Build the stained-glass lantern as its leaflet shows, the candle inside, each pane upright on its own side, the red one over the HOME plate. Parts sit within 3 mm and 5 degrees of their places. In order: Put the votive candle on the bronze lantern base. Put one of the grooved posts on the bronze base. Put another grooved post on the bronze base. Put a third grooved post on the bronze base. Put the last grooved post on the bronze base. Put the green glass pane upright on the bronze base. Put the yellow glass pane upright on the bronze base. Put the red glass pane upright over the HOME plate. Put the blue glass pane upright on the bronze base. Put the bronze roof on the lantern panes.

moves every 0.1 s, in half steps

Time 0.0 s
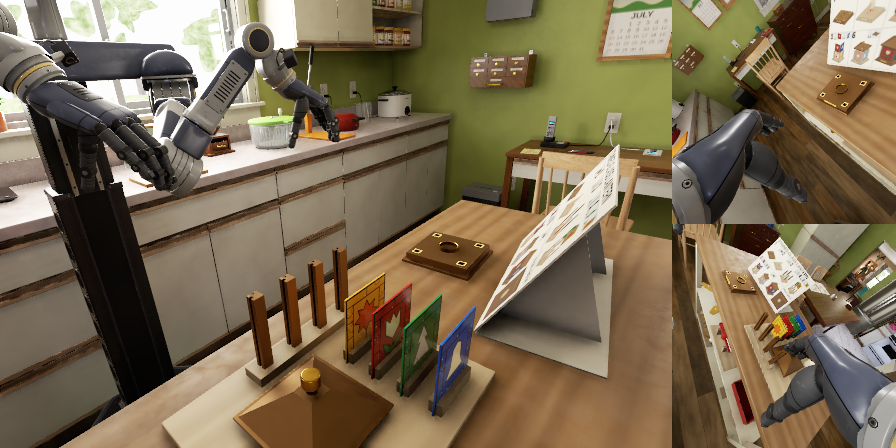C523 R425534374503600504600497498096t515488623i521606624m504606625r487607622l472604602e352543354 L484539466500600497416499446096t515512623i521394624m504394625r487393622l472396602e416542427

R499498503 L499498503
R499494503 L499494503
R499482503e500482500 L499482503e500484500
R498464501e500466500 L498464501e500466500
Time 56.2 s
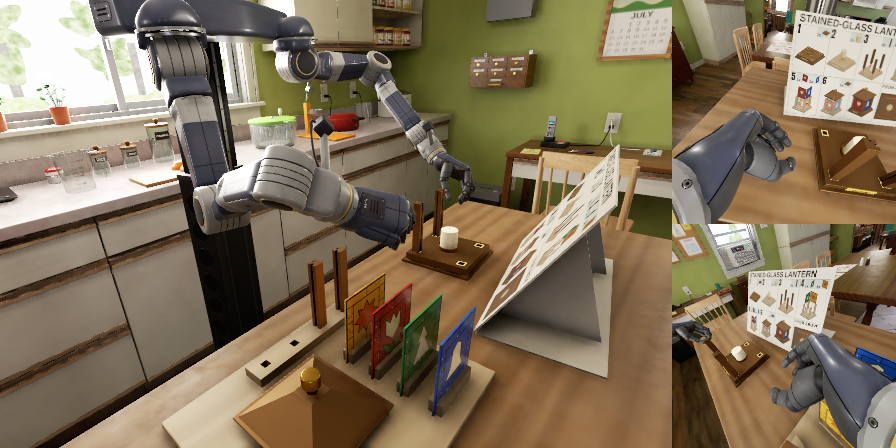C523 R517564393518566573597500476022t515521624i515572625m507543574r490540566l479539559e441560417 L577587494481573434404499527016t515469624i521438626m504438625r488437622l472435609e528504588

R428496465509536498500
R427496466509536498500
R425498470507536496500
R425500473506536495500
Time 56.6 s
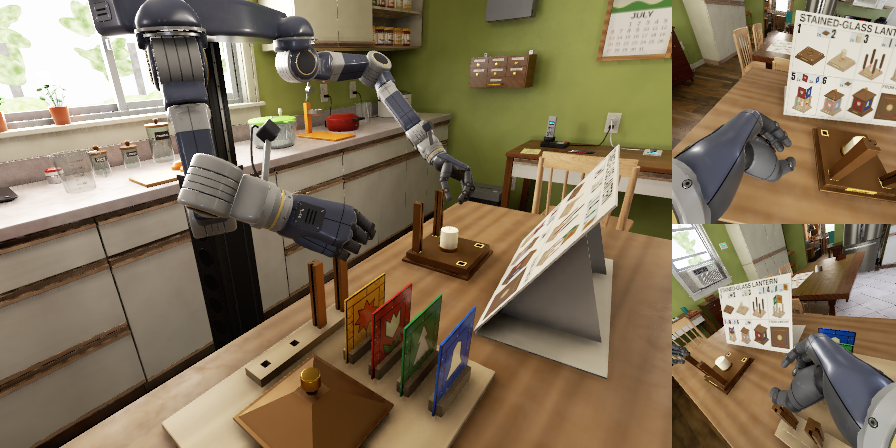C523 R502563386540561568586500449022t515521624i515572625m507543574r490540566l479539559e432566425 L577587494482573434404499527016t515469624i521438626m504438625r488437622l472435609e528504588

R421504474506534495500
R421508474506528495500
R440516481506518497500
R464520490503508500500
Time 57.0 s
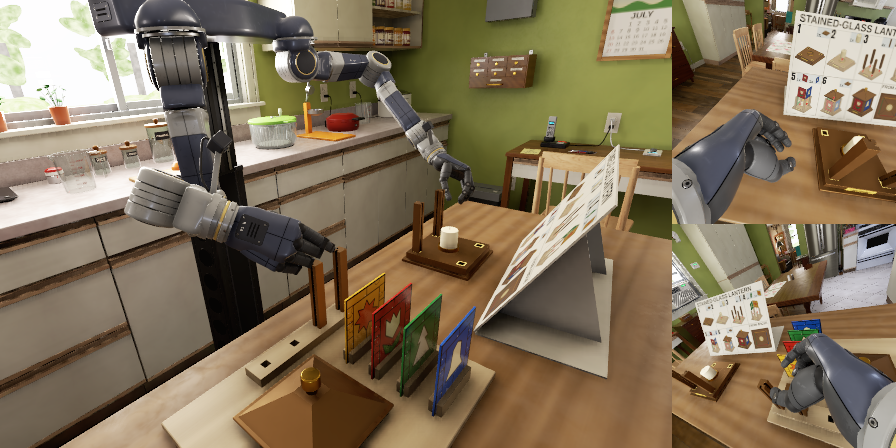C523 R488566381554557562575500434022t515521624i515572625m507543574r490540566l479539559e426570434 L577587494482573434404500527016t515469624i521438626m504438625r488437622l472435609e528504588

R482514495
R493506498
hold
R496500501
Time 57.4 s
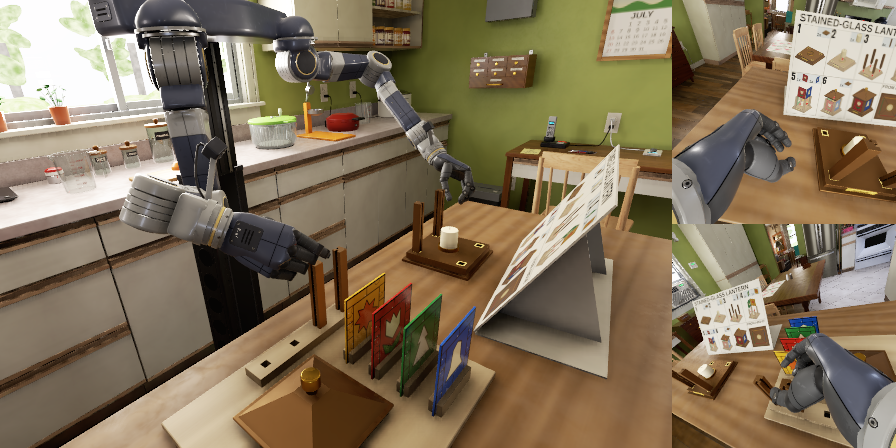C523 R487567381554557562575500434022t515521624i515572625m507543574r490540566l479539559e425570435 L577587494481573435404499527016t515469624i521438626m504438625r488437622l472435609e528504587

hold
hold
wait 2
R501500501
hold
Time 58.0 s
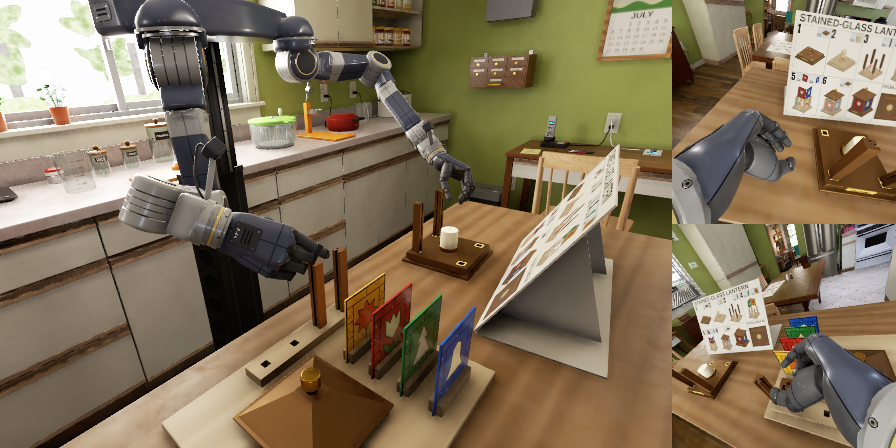C523 R487567381554557562575500434022t515521624i515572625m507543574r490540566l479539559e425570435 L577587494482573434404499527016t515469624i521438626m504438625r488437622l472435609e528504588

hold
hold
R499520501t500505500i500495500
R499538501
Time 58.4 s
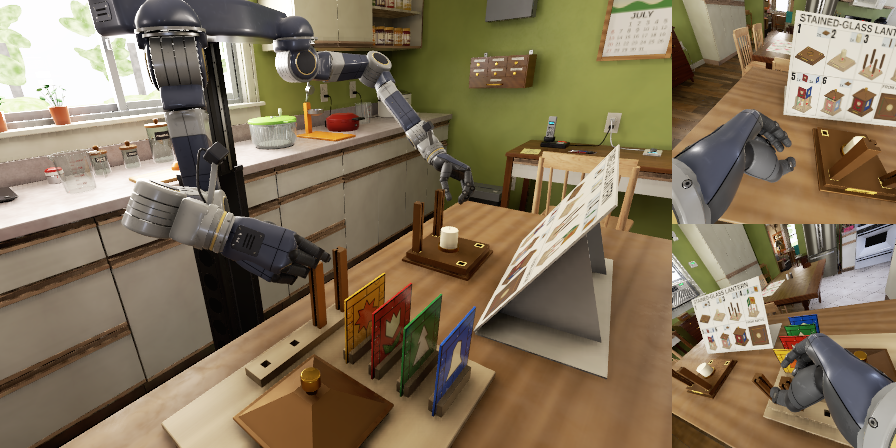C523 R487570381554557562576500434019t515523624i515570625m507543574r490540566l479539559e425570435 L577587494482573434404499527016t515469624i521438626m504438625r488437622l472435609e528504588

R497544500i500495500
R497538500t500504500i500495500
R497522500t500504500i500495500
R499506501i500495500
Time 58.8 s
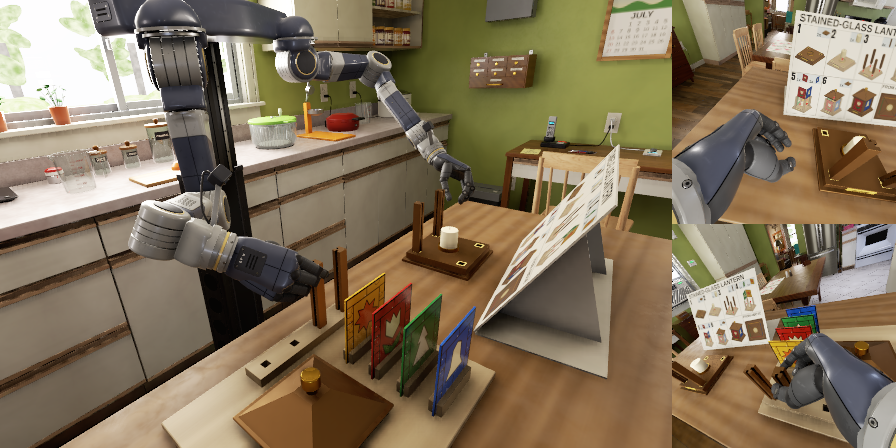C523 R487577381554557562575500434010t515528624i515565625m507543574r490540566l479539559e424570438 L577587494482573434404499527016t515469624i521438626m504438625r488437622l472435609e528504588

Rt500504500i500495500
Rt500504500i501495500
Rt500504500i501495500
Rt500501500i500498500
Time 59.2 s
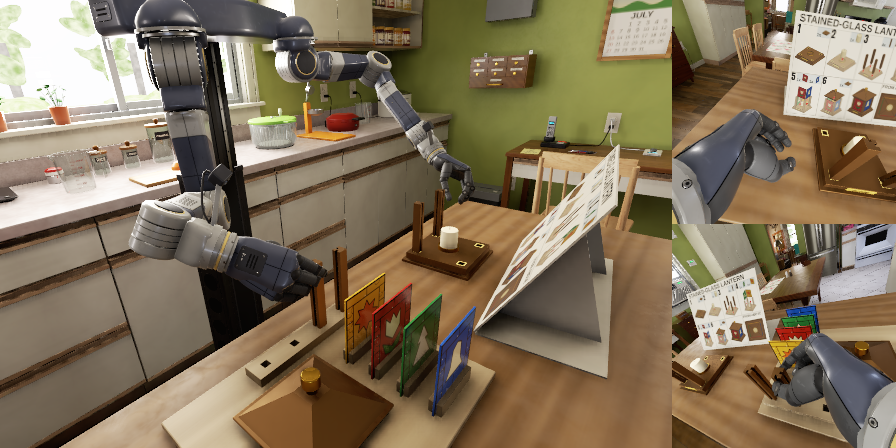C523 R487577381554557562575500434006t515531625i516561626m507543574r490540566l479539559e424570438 L577587494482573434404499527016t515469624i521438626m504438625r488437622l472435609e528504588

R497500500t501511497i502489496m500500499r500500499l500501499
Rt502521492i503479491m500500497r500500497l501500498
Rt503528488i505473487l501500497
Rm500500497r500500497l501501497
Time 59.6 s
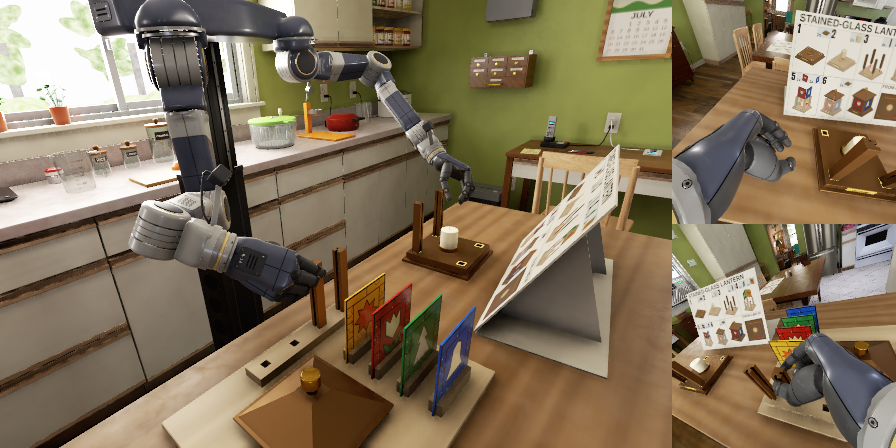C523 R487577381554557562575500434004t515533624i516559625m507543571r490540564l479539557e424570438 L577587494482573434404499527016t515469624i521438626m504438625r488437622l472435609e528504588

Rt503527489i505473488m500500497r500500498l502498500
hold
R499498501499500499500
Rl502498502
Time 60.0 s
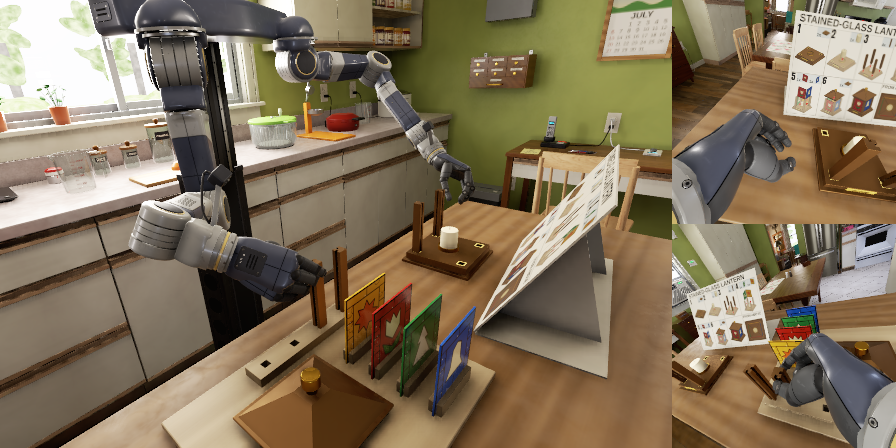C523 R487577381554557562575500434004t515533624i516559625m507543569r490540562l480537557e424570438 L577587494482573434404499527016t515469624i521438626m504438625r488437622l472435609e528504588

hold
Rl502499502
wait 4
R497476500
R499452499
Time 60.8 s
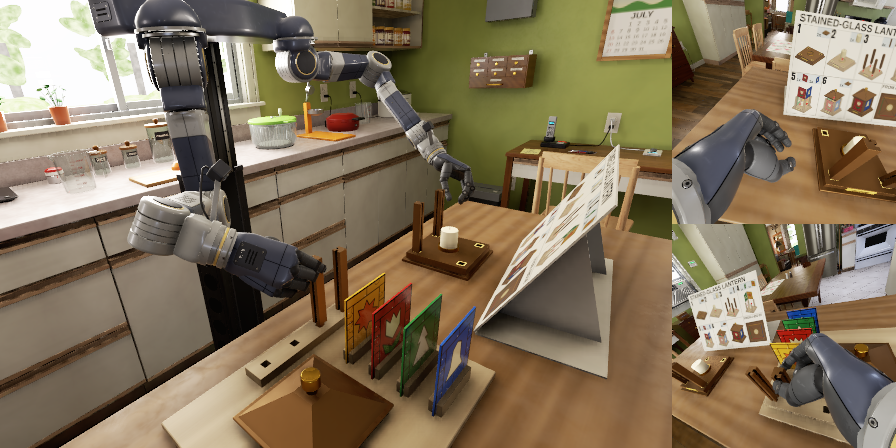C523 R487573381554557562575499434004t515533624i516559626m507543569r490540562l481536559e424570438 L577587494482573434404499527016t515469624i521438626m504438625r488437622l472435609e528504588

R506428497
R516414499
R533406500
R552408501e521484449
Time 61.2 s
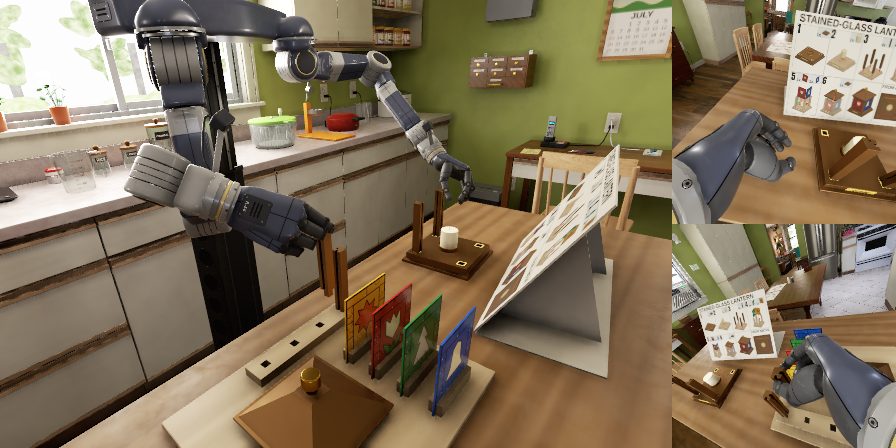C523 R493555381554557561575499434003t515533624i516559626m507543569r490540562l481536559e428569430 L577587494482573434404500527016t515469624i521438626m504438625r488437622l472435609e528504588

R572422508
R584438516
R593454526
R596470535
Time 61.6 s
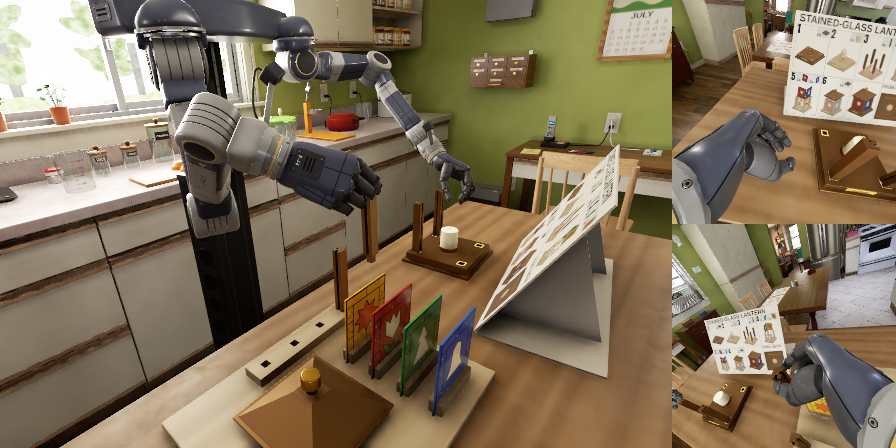C523 R512543385554557562576500435003t515533624i516559626m507543569r490540562l481536559e434565422 L577587494482573435404499527016t515469624i521438626m504438625r488437622l472435609e528504588

R597486545500500500500
R595498552
R589508557
R586516563499500499500
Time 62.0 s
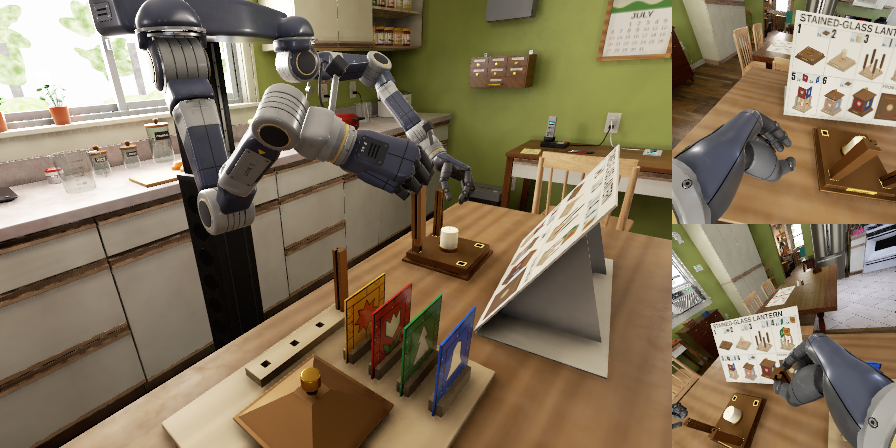C523 R533543396553558562576500435003t515533624i516559626m507543569r490540562l481536559e441563423 L577587494482573435404499527016t515469624i521438626m504438625r488437622l472435609e528504588

R583522568
R578526569500500500500
R574530573
R571532576500498500500
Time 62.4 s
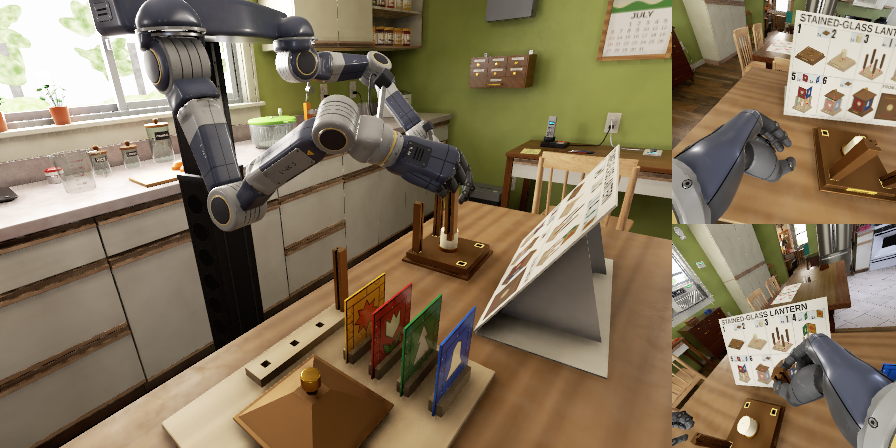C523 R551549412552558563577500436003t515533624i516559626m507543569r490540562l481536559e445563427 L577587494482573434404499527016t515469624i521438626m504438625r488437622l472435609e528504588

R567534577
R565534579
R562534581
R559536581499500499500
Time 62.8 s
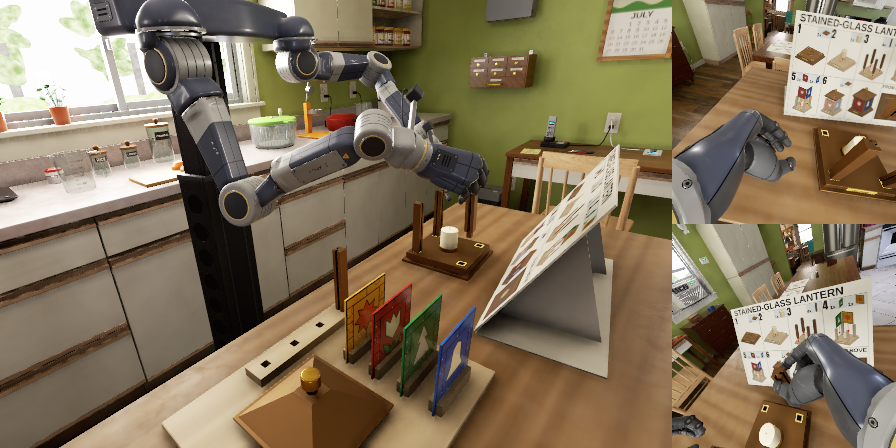C523 R566556429552558563578500437003t515533624i516559626m507543569r490540562l481536559e450563431 L577587494482573434404499527016t515469624i521438626m504438625r488437622l472435609e528504588

R557540581
R554542584500500500500
R548544580
R540546572
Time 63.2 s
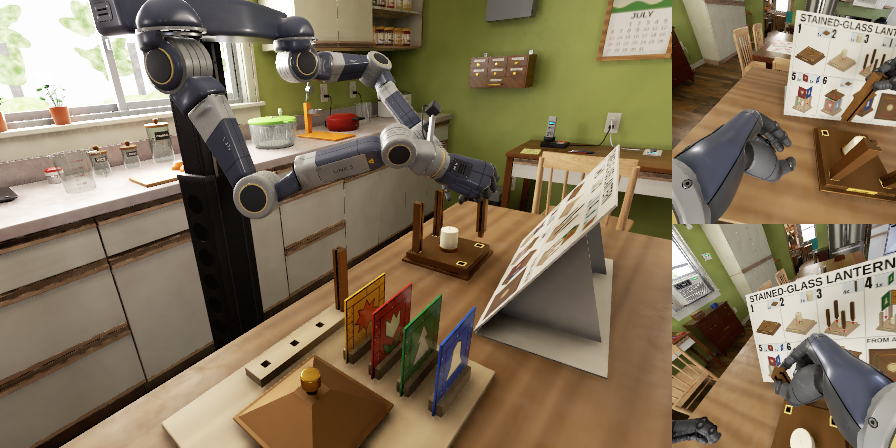C523 R578565447551558564578500437003t515533624i516559626m507543569r490540562l481536559e455561436 L577587494482573434404499527016t515469624i521438626m504438625r488437622l472435609e528504588

R526542550
R513532526
R502520509
hold
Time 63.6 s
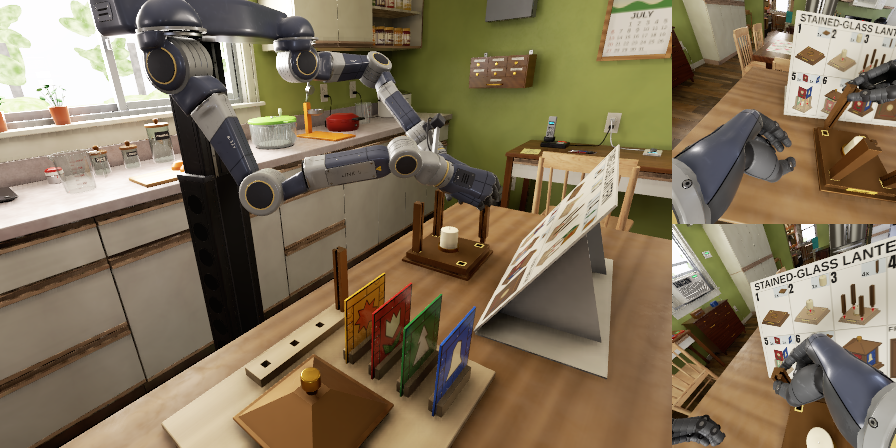C523 R581571453551558563578500437003t514533624i516559626m507543569r490540562l481536559e457560439 L577587494481573434404499527016t515469624i521438626m504438625r488437622l472435609e528504588

R496502498
R497500500
R497500500500498500500
hold
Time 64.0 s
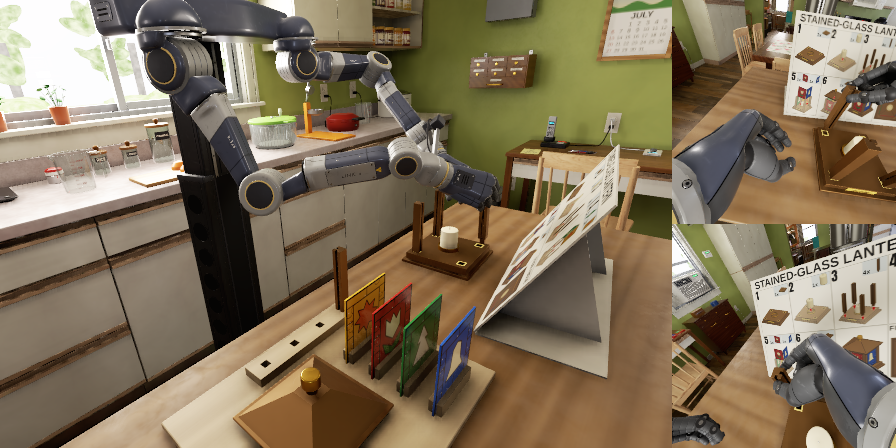C523 R581572453551558564578500438003t514533624i516559626m507543569r490540562l481536559e457560439 L577587494481573434404499527016t515469624i521438626m504438625r488437622l472435609e528504588

hold
hold
hold
R496496498
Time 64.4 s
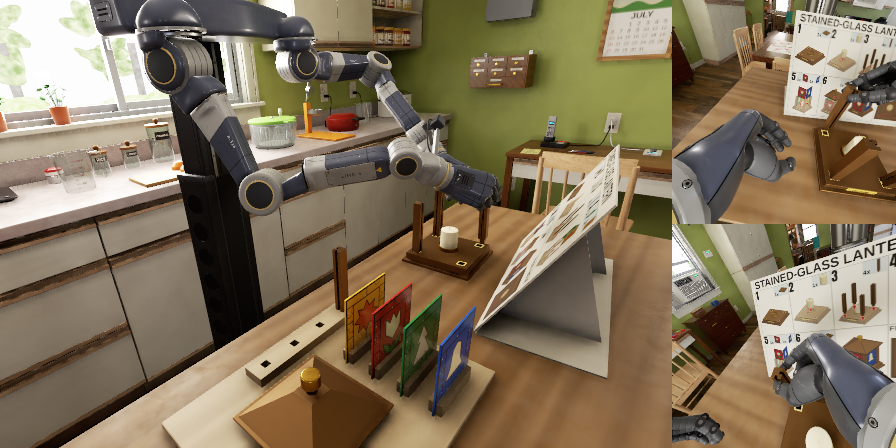C523 R581572453551558564578500438003t514533624i516559626m507543569r490540562l481536559e457560439 L577587494481573434404499527016t515469624i521438626m504438625r488437622l472435609e528504588

hold
R496496498
hold
R496498498
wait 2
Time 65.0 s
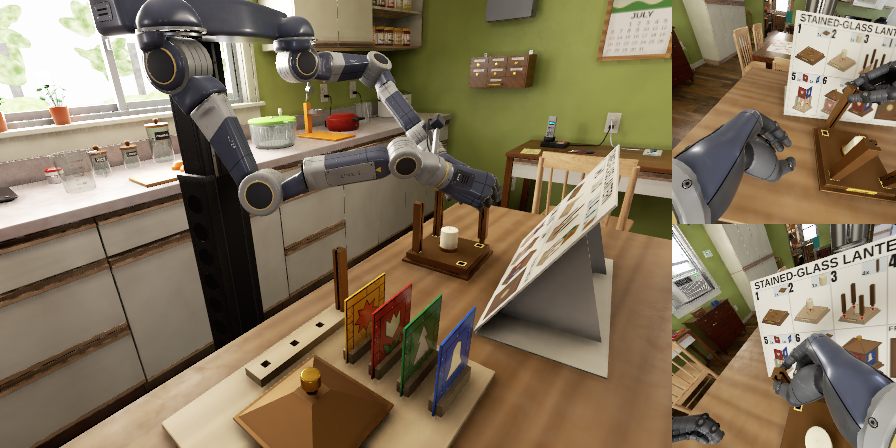C523 R581572453551558564578500438003t514533624i516559626m507543569r490540562l481536559e457560439 L577587494481573434404499527016t515469624i521438626m504438625r488437622l472435609e528504588

R497500500503502500500
R497502500504504504500
R496504501504504504500
R496504501503502503500
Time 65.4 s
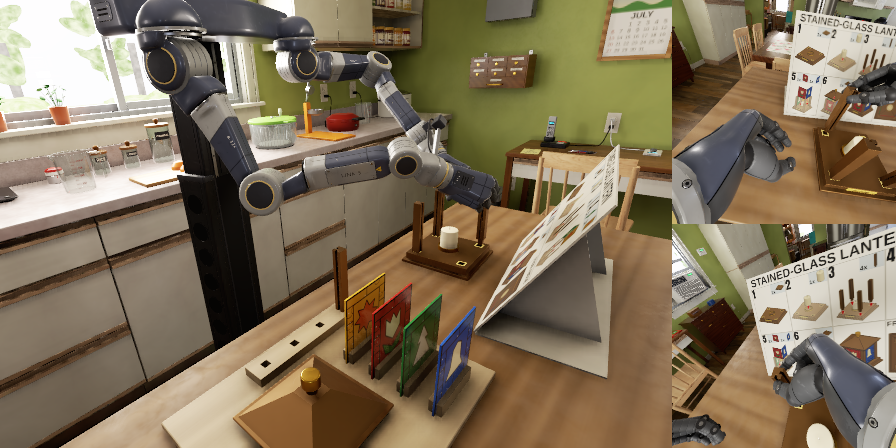C523 R581573453551557564577504436003t514533624i516559626m507543569r490540562l481536559e457560439 L577587494481573434404499527016t515469624i521438626m504438625r488437622l472435609e528504588

R497508500
R499508499501500501500
R497508500
R497508500
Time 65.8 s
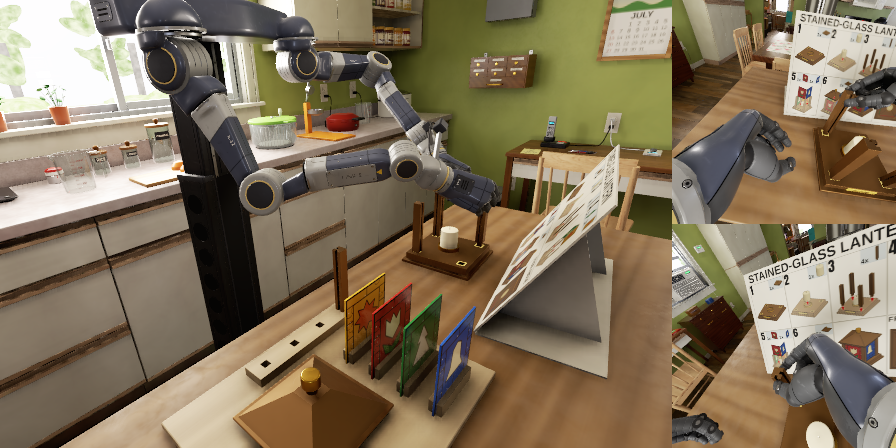C523 R581575453550557565577505436003t514533624i516559626m507543569r490540562l481536559e457560439 L577587494481573434404499527016t515469624i521438626m504438625r488437622l472435609e528504588

R496510498
R496508498
R496508498
R497506500
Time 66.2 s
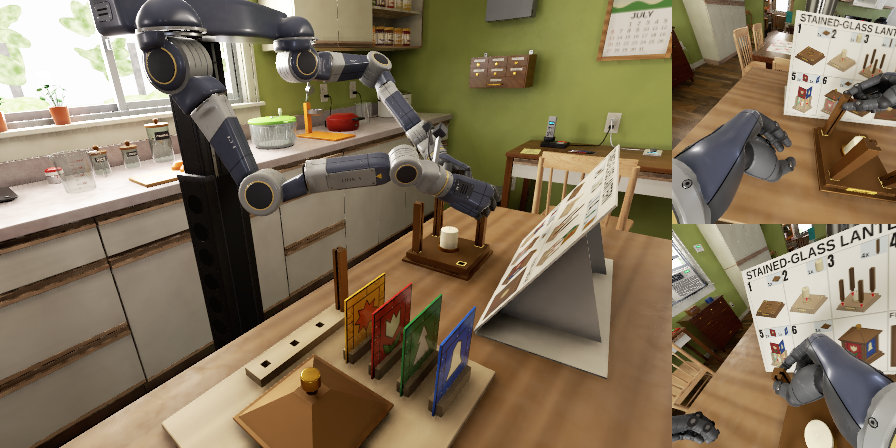C523 R581577453550558565577505436003t514533624i516559626m507543569r490540562l481536559e457561439 L577587494481573434404499527016t515469624i521438626m504438625r488437622l472435609e528504588

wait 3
Rt502515495i502484494l500499501
R497498500t500501500i500498500l500500501
R497496500t500499500i500501500l500501500
R497492500t500498500i500503500l500501499
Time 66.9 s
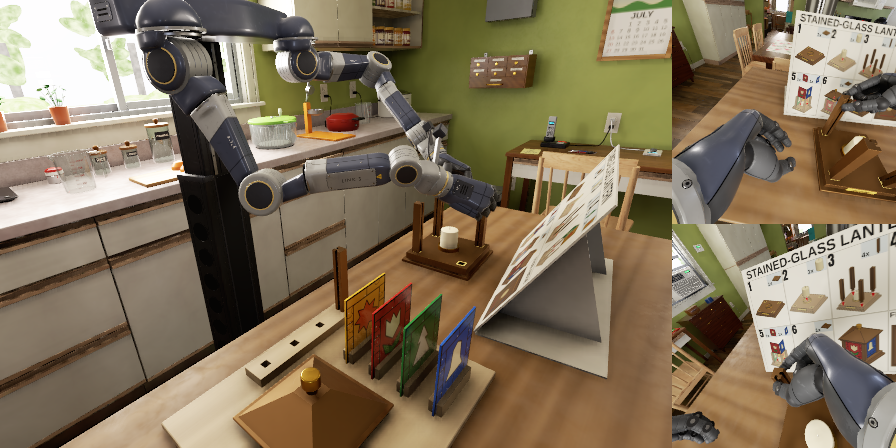C523 R581577453550558565577505436006t514531624i516561626m507543569r490540562l481535559e457561439 L577587494481573434404499527016t515469624i521438626m504438625r488437622l472435609e528504588

R497476500t500497499i500503499
R495456497t501494500i500507500m500500501r500500501l500501500
R481446488t501490500i500511500m500500502r500500502
R465450473t501493500i499509500m500499503l500501500e485506484
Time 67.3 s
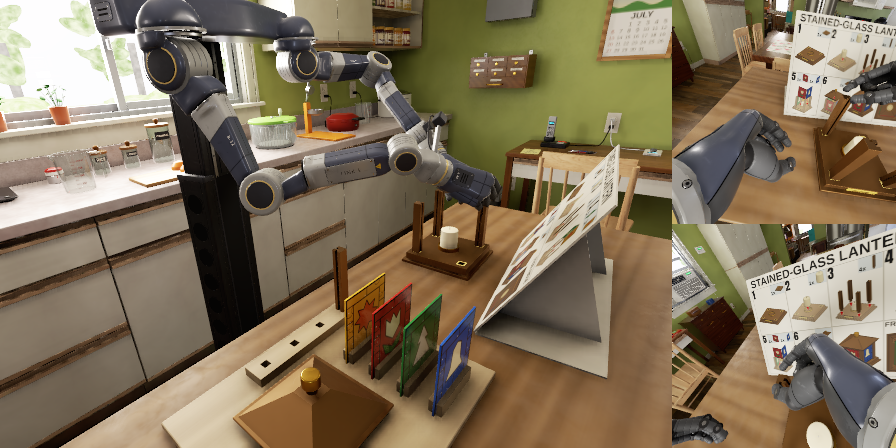C523 R580569452550557564577505436015t515525624i516568626m507543570r490541563l480536559e457560439 L577587494481573434404499527016t515469624i521438626m504438625r488437622l472435609e528504588

R440466454t500496500m500500504r500500502l500501500
R420482438i499501500r500500502l500501500
R410494433499500501500l500501500
R410500433496500501500l500501500
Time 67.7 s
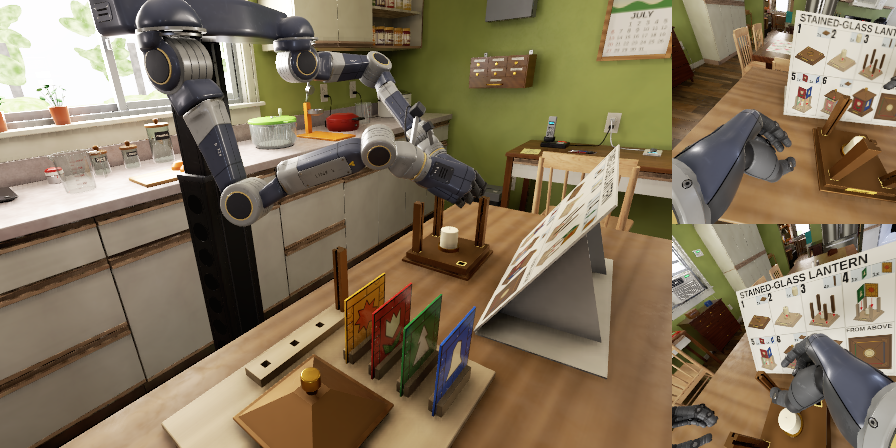C523 R565565440551558564576505435022t515521624i515573626m507543573r490541565l479537559e446565437 L577587494481573434404499527016t515469624i521438626m504438625r488437622l472435609e528504588

R411504434494500503500m499500501l500501500
R410504433493500504500
R409504434493500504500l500501501
R409502434493498504500
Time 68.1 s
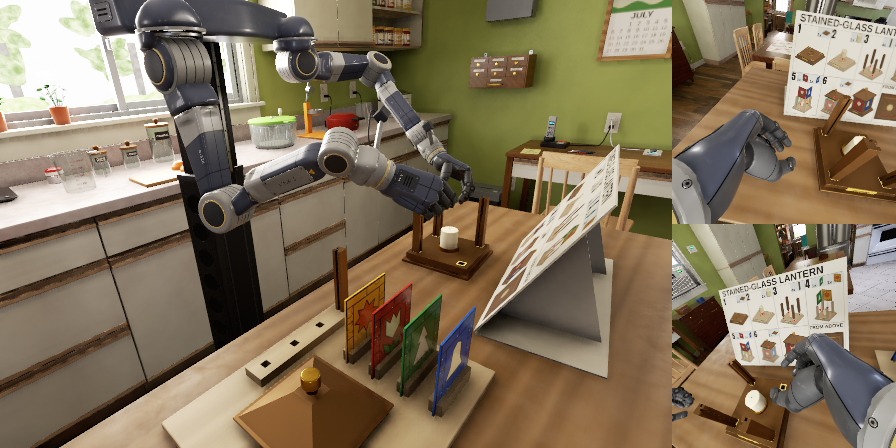C523 R545566426550562560575503434022t515521624i515573626m506543574r490541566l479538559e434569439 L577587494481573434404499527016t515469624i521438626m504438625r488437622l472435609e528504588

R407500436493498504500
R407496436493500504500
R407494436493500504500
R407492436493500504500
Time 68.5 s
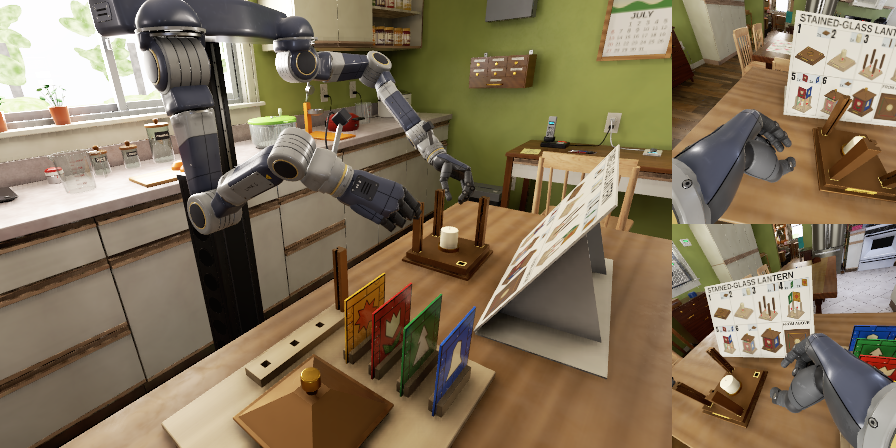C523 R526565412549567556575501434022t515521624i515573626m506543574r490541566l479539560e427571441 L577587494481573434404499527016t515469624i521438626m504438625r488437622l472435609e528504588

R407492438493500504500
R407492438494500503500
R411496440
R418504445499498501500
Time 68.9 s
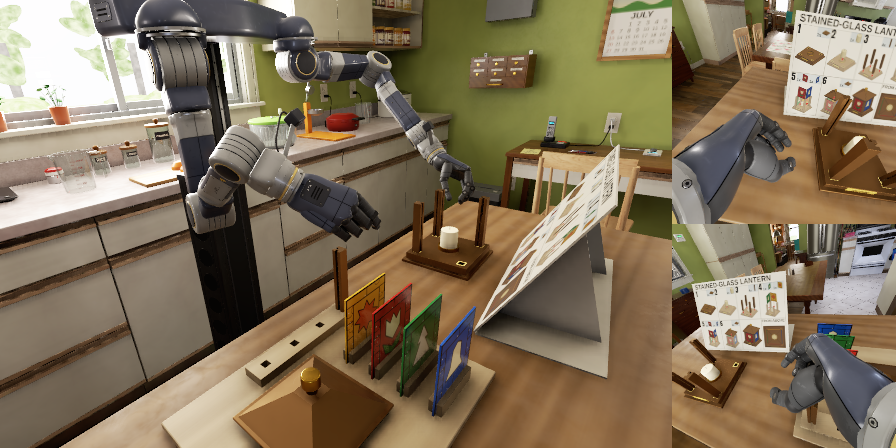C523 R506564399548570553575500433022t515521624i515573626m506543574r490541566l479539560e425571442 L577587494481573434404499527016t515469624i521438626m504438625r488437622l472435609e528504588

R440512460
R463516477
R482512489
R492506497
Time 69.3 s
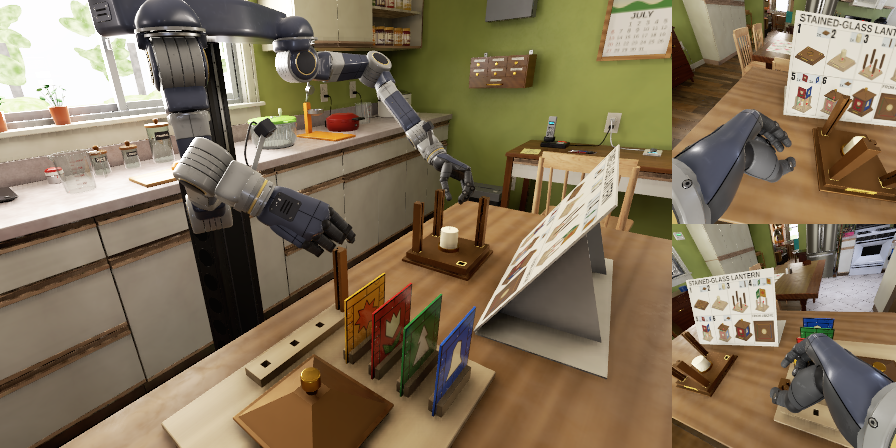C523 R497566393547570553575500434022t515521624i515573626m506543574r490541566l479539560e424571442 L577587494482573434404499527016t515469624i521438626m504438625r488437622l472435609e528504587

hold
hold
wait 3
R500500500
hold
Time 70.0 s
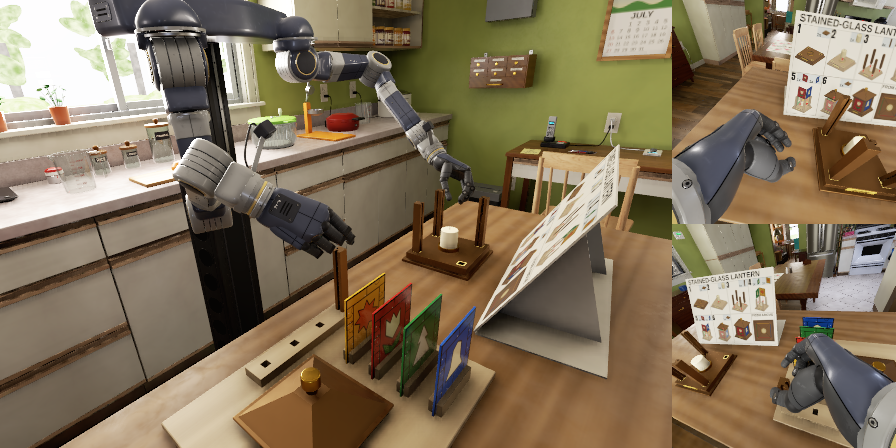C523 R497567393547571553575500434022t515521624i515573626m506543574r490541566l479539560e424571442 L577587494482573434404499527016t515469624i521438626m504438625r488437622l472435609e528504588

R499500501
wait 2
R497520500t500504501i500494500
R496540498500502500500
R497544500t500504500i500494500
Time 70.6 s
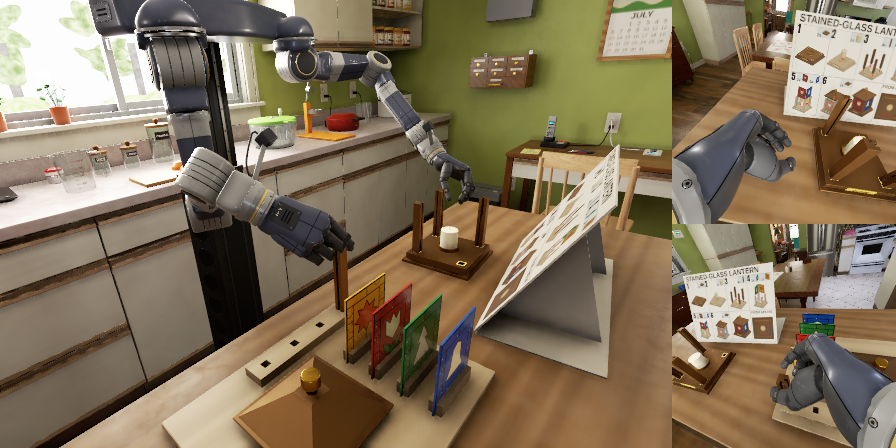C523 R497571393547571553575500434017t515524625i515569626m506543574r490541566l479539560e423571444 L577587494482573434404499527016t515469624i521438626m504438625r488437622l472435609e528504588

R497536500t500506500i500494500
R497522500t500506500i500494500
Rt500505500i500494500
Rt500505500i501493500
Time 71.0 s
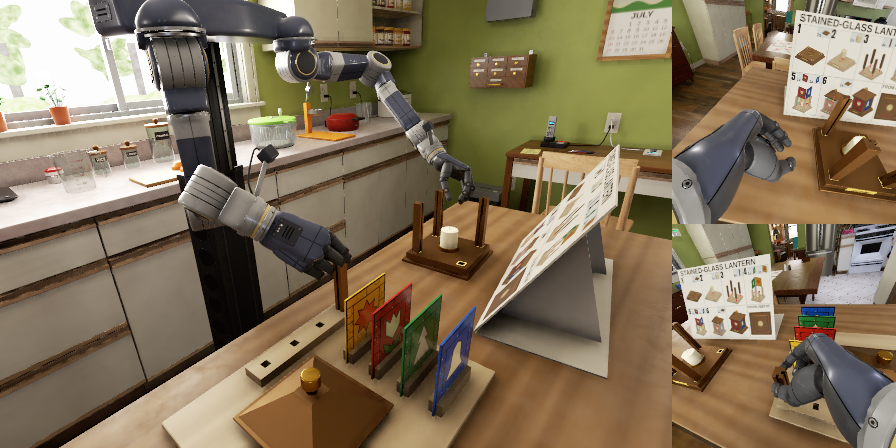C523 R497577393547571553575500433008t515530625i515562626m506543574r490541566l479539560e422571446 L577587494482573434404499527016t515469624i521438626m504438625r488437622l472435609e528504588

Rt500506500i501493500
Rt500502499i500497499
Rt501512496i502488495m500500499r500500499l500500498
Rt502522491i504478490m501500497r500500497l500500497
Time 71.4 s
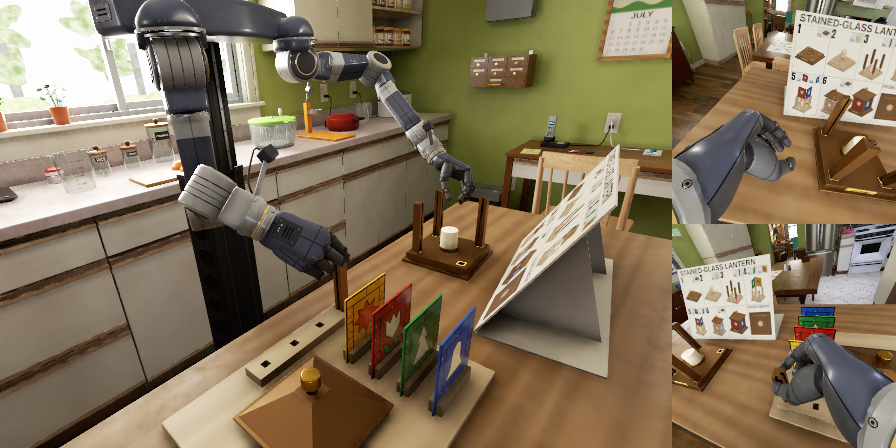C523 R497577393547571553575500433006t515531625i516559626m506543574r490541566l479539560e422571446 L577587494482573434404499527016t515469624i521438626m504438625r488437622l472435609e528504588

Rt503530488i505472487l501500497
Rt503528488m500500497r500500497l501501497
Rt503527489i501472486m500500497r500500497
Rm500500497l502498501
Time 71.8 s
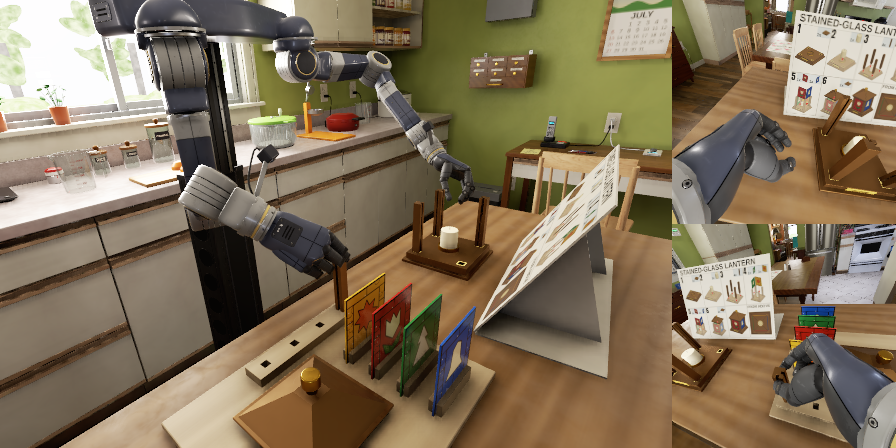C523 R497577393547571553575500433003t514533624i517559626m506543570r490541562l479540556e422571446 L577587494482573434404499527016t515469624i521438626m504438625r488437622l472435609e528504588

hold
hold
Rl501498502
hold
Rl502498502
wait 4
R499478499
